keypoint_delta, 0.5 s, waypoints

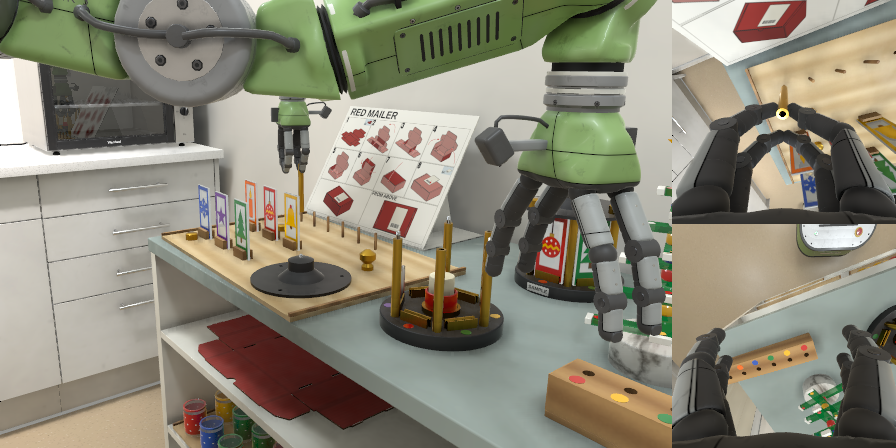R 195 177 473, 0 100 0, -33 0 94, 126, tips 18 -74 147, 18 74 147, -18 74 147, -18 -74 147. L -96 213 1344, 0 100 0, 30 0 -95, 6, tips 18 9 145, 18 -13 145, -18 -5 146, -18 5 146. Base. Camera 353, 0 25 97, 100 -1 0

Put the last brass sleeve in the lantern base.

R500500499500500501500500501 L517439453498500506502500494t500486493i500522489m500524486r500476486 B500500500
